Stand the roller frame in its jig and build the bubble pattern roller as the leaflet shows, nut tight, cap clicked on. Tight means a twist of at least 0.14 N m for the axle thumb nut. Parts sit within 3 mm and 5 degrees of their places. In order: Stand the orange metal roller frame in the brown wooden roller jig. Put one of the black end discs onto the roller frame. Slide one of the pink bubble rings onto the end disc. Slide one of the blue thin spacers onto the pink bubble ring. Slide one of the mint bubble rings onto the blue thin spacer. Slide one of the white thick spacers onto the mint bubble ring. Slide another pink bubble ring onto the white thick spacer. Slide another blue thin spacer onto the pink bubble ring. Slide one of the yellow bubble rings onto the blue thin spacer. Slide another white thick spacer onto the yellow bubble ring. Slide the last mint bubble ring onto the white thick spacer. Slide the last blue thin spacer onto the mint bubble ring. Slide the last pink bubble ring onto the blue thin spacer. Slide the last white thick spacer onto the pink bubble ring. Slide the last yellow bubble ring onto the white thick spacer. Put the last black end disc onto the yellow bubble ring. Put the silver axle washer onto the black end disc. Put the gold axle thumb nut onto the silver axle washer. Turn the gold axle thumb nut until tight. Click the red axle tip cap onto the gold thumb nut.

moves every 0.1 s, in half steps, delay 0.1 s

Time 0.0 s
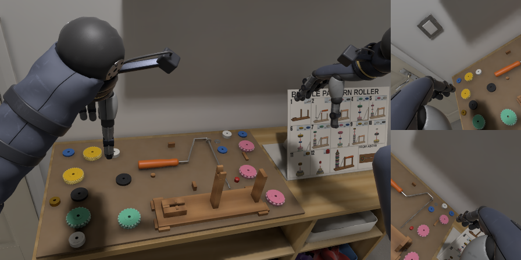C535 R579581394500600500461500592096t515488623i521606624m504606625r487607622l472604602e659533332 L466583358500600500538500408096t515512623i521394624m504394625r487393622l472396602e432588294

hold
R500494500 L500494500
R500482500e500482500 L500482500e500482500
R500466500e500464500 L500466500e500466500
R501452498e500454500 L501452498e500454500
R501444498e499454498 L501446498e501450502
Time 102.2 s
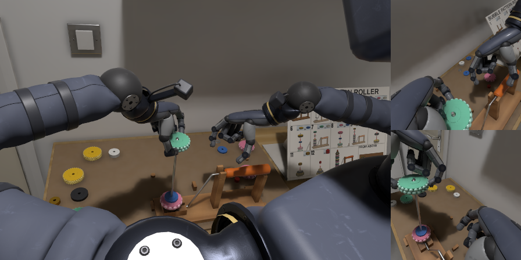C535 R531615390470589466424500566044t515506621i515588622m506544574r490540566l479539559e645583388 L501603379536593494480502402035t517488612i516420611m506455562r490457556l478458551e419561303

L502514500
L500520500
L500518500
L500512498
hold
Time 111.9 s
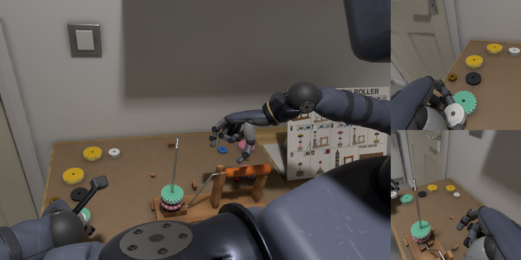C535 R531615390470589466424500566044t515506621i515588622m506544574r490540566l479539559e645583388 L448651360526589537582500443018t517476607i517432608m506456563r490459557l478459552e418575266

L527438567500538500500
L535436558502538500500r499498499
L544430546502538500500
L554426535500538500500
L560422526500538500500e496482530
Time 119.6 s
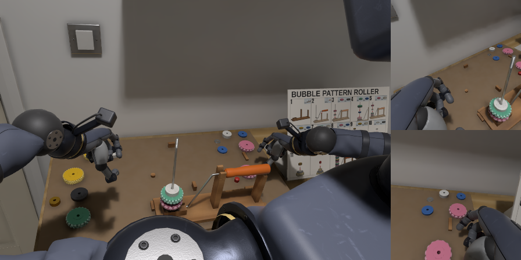C535 R568648425455589504510500599046t515505622i515589623m506544574r490540566l479539559e663590371 L469615369545589503506500400026t517482607i516424608m506457574r490460566l479461560e417567270

R500510500500504500500
R500500498
hold
hold
hold
R490520500
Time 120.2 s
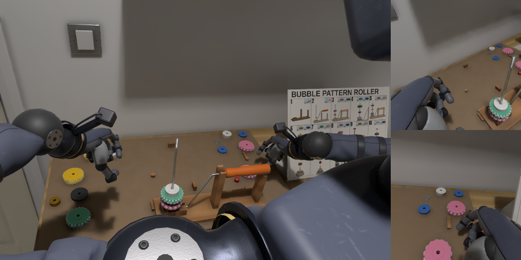C535 R568650425455589506514500599046t515505622i515589623m506544574r490540566l479539559e662592371 L470615369545589503506500400026t517482607i516424608m506457574r490460566l479461560e417567270

R479540502
R475550503
R477546504
R481536502
R487522502
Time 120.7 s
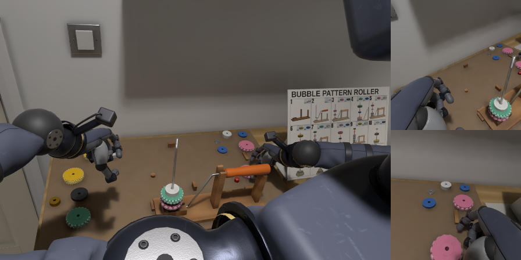C535 R564659426455589506513500599046t515505622i515589623m506544574r490540566l479539559e657598373 L470615369545589503506500400026t517482607i516424608m506457574r490460566l479461560e417567270

R494510501
hold
hold
hold
R496508499t500503495i500495492
R494516501t500504493
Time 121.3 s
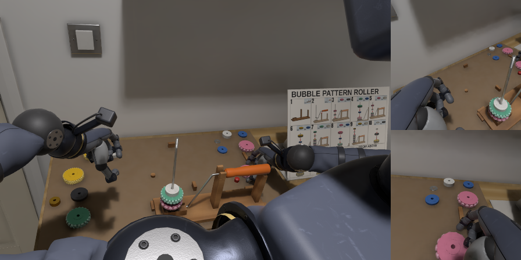C535 R562662426455589506513500599046t515505622i515589623m506544574r490540566l479539559e655601373 L470615369545589503506500400026t517482607i516424608m506457574r490460566l479461560e417567270

R494514501t499504493i500496493
R498508502500500498500t499506492i500496493
Rt500506492i501495493
R502496500t500505494i501497495 L500500500
R500480500t500505501i501495502m500500499r500500499l500500499
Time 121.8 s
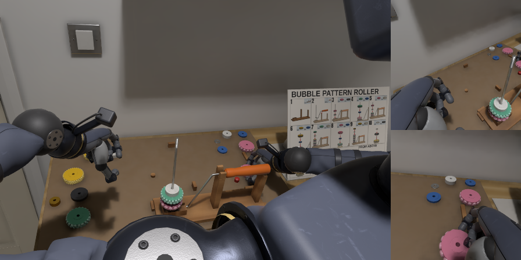C535 R561665426455589506513500599035t516512611i515581611m506544574r490540566l479539559e654602374 L470615369545589503506500400026t517482607i516424608m506457574r490460566l479461560e417567270

R498462500t499509502i501489501m500500497r500500497l500500497
R493440495500496500500t500514501i502483499l501500497e508470510
R486424487500492500500t501515499m500500497r500500497e507464514
R468418475500486500500t501516497i502485496m500500497r500500497l501501498e499470516
R450420464500478500500m500500497l500500498e488478520
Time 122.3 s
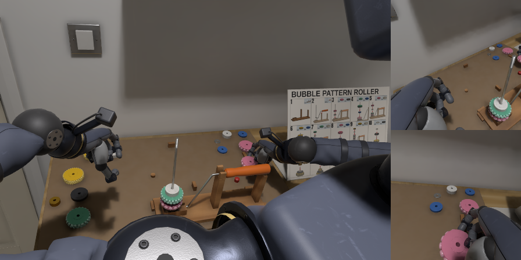C535 R559653425455589505511500599034t515513612i516580613m506544571r490540563l479539557e655597375 L470615369545589503506500400026t517482607i516424608m506457574r490460566l479461560e417567270

R438422455500474500500m500500497r500500497l500500498e478480526
R436426453500472500500m500500497r500500497l500500498e472482529
R436426453500472500500e469482531
R438426453498472500500m500500497r500501498l500501498e461480533
R436426453498472500500e458478534
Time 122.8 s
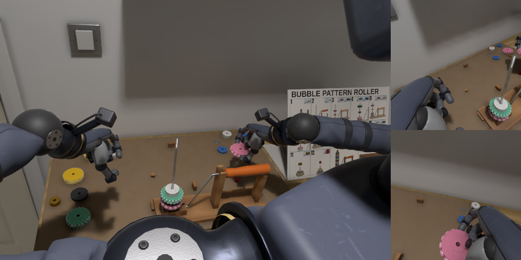C535 R544632413455589495488499599034t515513612i516580612m506544566r491540559l479540553e650592382 L469615369545589503506500400026t517482607i516424608m506457574r490460566l479461560e417567270

R436426453500472500500e454476536
R436426453500472500500t502515497m500501498r499501499l500501499e446474536
R436426453500474500500e444472536
R436426453500474502500e440468533
R436426453500472502500r500501499
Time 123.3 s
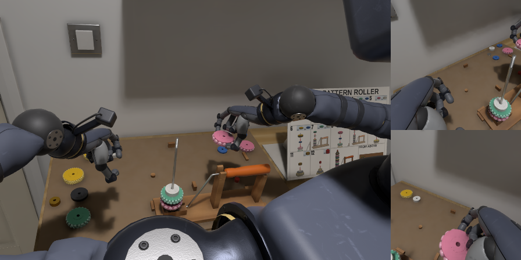C535 R528613400458589484464500593034t516513612i516580612m506545563r490542557l478541552e637585391 L470615369545589503506500400026t517482607i516424608m506457574r490460566l479461560e417567270

R436428453500472500500
R436434453498476500500
R443460460498484500500
R457486471
R477498483
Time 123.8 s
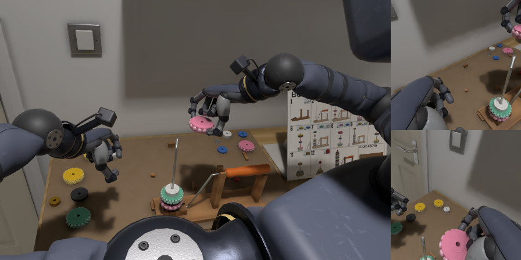C535 R511596387463589475445500583034t516513612i516580612m506545563r490542556l478542551e619577398 L469615369545589503506500400026t517482607i516424608m506457574r490460566l479461560e417567270

hold
hold
hold
R484500489510500500500
R468500477516500499500
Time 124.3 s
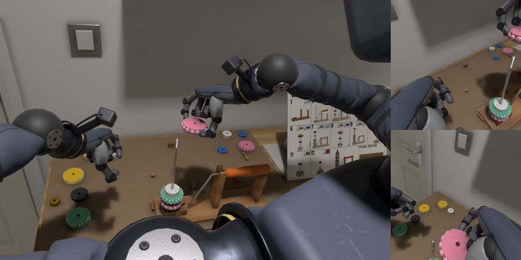C535 R508596385463589474444500583034t516513612i516580612m506545563r490542556l478542551e615577399 L470615369545589503506500400026t517482607i516424608m506457574r490460566l479461560e417567270

R461504472519500498500
R466510477517500497500e453488503
R477510483
R487506491
R495506495
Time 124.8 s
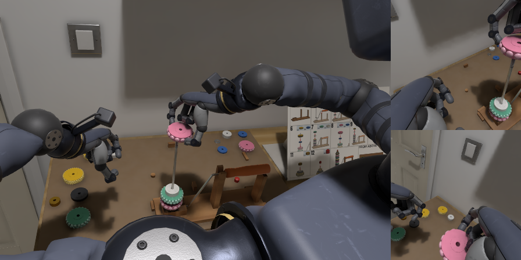C535 R500597380464592487444490582034t516513612i516580612m506545563r490542556l478542551e603575399 L469615369545589503506500400026t517482607i516424608m506457574r490460566l479461560e417567270

R498506498
R498508498
R500508500
R500508500
R502506500
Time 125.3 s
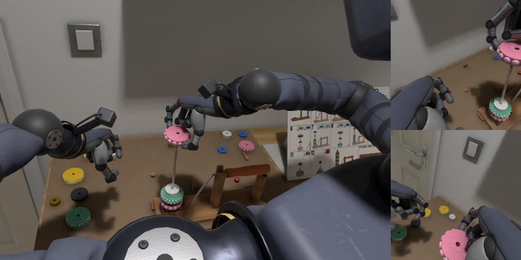C535 R499599379464592487444490582034t516513612i516580612m506545563r490542556l478542551e602576399 L469615369545589503506500400026t517482607i516424608m506457574r490460566l479461560e417567270

R500504500
hold
R500500500
hold
hold
R502510500
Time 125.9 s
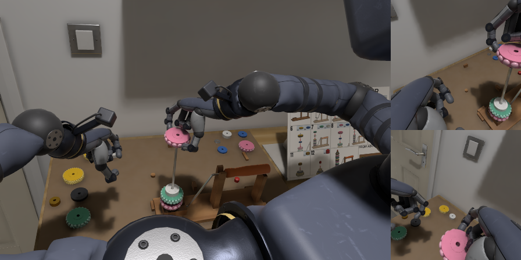C535 R499600379464592486444490582034t516513612i516580612m506545563r490542556l478542551e602577399 L470615369545589503506500400026t517482607i516424608m506457574r490460566l479461560e417567270

R502520498
R500524498
R500522498
R500520500
R502518498
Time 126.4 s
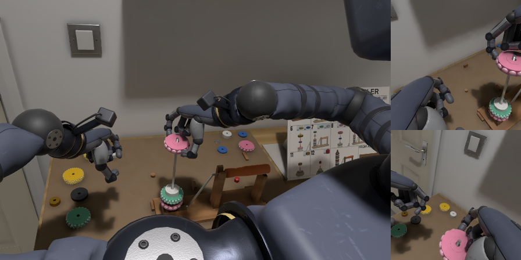C535 R499605379464592487444490582034t516513612i516580612m506545563r490542556l478542551e603580399 L469615369545589503506500400026t517482607i516424608m506457574r490460566l479461560e417567270

hold
R500502500
hold
R500500500
R500502500
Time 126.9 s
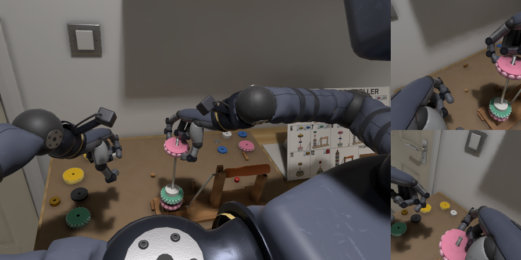C535 R499607379464592487444490582034t517513612i516580612m506545563r490542556l478542551e603581398 L469615369545589503506500400026t517482607i516424608m506457574r490460566l479461560e417567270

R500516500498500498500t499513498i501488496r500501499
R500534500495500497500t499511498i501489497
R500558502493500496500i501490497e505524495
R502574502493500495500t500510499
R502580502495500497500i501491498
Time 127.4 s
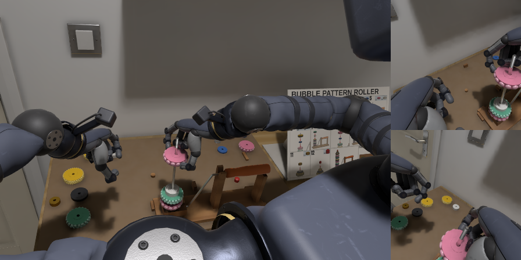C535 R499616379466593483444495583034t516513612i515580612m506545563r490543556l478542551e604584398 L469615369545589503506500400026t517482607i516424608m506457574r490460566l479461560e417567270

R500582500t500509499
R500582500t501509499e509544485
R500576500e507536487
R502554500
R500532500
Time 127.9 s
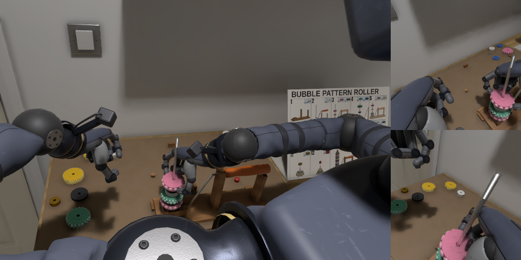C535 R499637379467593481444497583035t516513612i515580612m506545563r490543556l478542551e606595395 L470615369545589503506500400026t517482607i516424608m506457574r490460566l479461560e417567270

hold
R500504500
hold
hold
Rt500507499i501494499
Rt499502500i500498500
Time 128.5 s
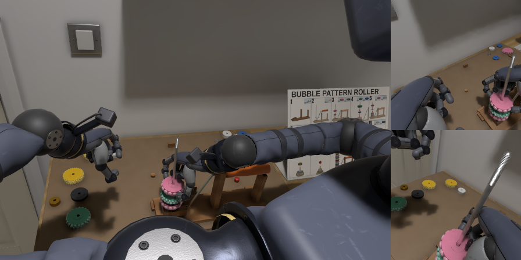C535 R499639379467593481444497583035t517513612i515580612m506545563r490543556l478542551e606598394 L470615369545589503506500400026t517482607i516424608m506457574r490460566l479461560e417567270

Rt500499501i500501501
Rt500499503i500502504
Rt500497506i500503506
Rt500497507i500502507
Rt499497506i500504506m500499505r500498504l500499501
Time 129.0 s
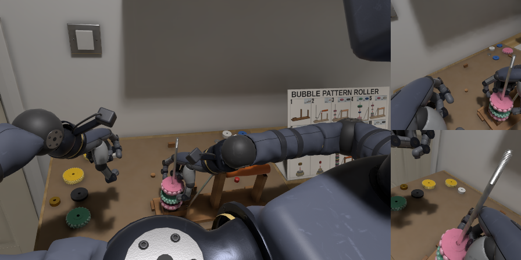C535 R499640379467593481444497583040t516509616i515584617m506545563r490543556l478542551e606598394 L470615369545589503506500400026t517482607i516424608m506457574r490460566l479461560e417567270

Rt499498503m500499506l501498505
Rm500500506r500498507l500499504
Rt499499500m500500506l500499503
Rm500500505r500500504l500500502
Rr500500502
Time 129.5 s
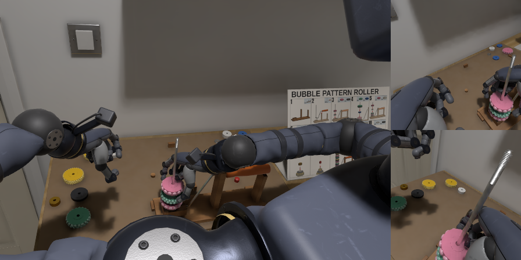C535 R499640379467593481444497583044t515507621i515587622m506544571r490540563l478540556e606598394 L470615369545589503506500400026t517482607i516424608m506457574r490460566l479461560e417567270

R502498500m500500502r500500502l500500502
R511490506r500500502
R525478517l500500502
R544462533500502500500
R558454548500506500500l501500501
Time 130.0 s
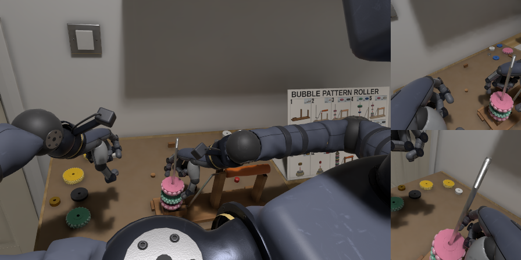C535 R503637382467593481444497583044t515506621i515587622m506544574r490541566l478540559e609596394 L469615369545589503506500400026t517482607i516424608m506457574r490460566l479461560e417567270

R556470568500518502500e559468502
R543494580498528502500e544486496
R528512583497536504500e524506493
R519520579497538504500e507514493
R520526582499538504500
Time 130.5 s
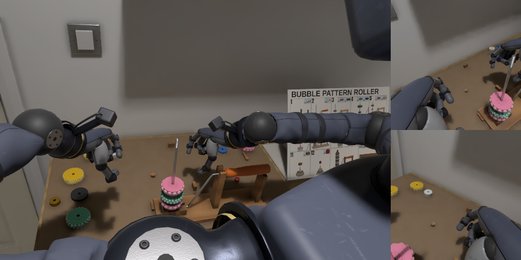C535 R514633401462592488464497593044t515506621i515587622m506544574r490541566l479540559e622592394 L470615369545589503506500400026t517482607i516424608m506457574r490460566l479461560e417567270

R524526582499538504500
R534530584499540504500
R542532586497538504500
R552534588500534502500e518508491
R559536583500530502500e522504492
